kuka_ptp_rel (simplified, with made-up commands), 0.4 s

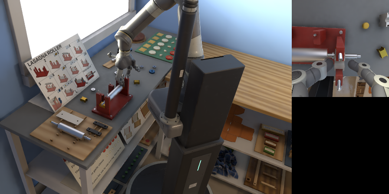R joints -5 13 31 130 -25 45 84, 390 214 977, 3 -2 -100, 65 -76 3, 31, tips 0 -27 174, 30 124 157, 0 27 178, -30 122 160. Torso joints 778. Base. Camera -822 657 1870, 71 -35 -62, -38 -92 8

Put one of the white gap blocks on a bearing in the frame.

PTP_REL {A1 1.37, A2 -3.69, A3 0.93, A4 -1.30, A5 2.39, A6 4.93, A7 -4.99}
GRIP(40.1)
SET_thumb({thumb_x 0.0, thumb_y 0.3, thumb_z 0.9})
SET_ring({ring_x 0.0, ring_y 1.5, ring_z -1.0})
